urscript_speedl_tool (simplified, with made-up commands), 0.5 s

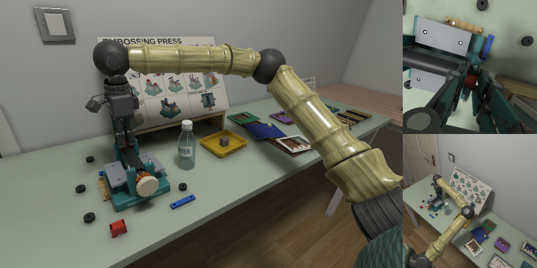R -215 330 534, 0 100 0, -54 0 84, 20. Base. Camera 458, 2 49 87, 100 -5 0

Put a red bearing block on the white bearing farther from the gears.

speedl(in_tool([0.001, -0.001, 0.000, 0.00, 0.00, 0.00]), a=5)
rq_move(187)
set_base([0.000, 0.000, 0.000])
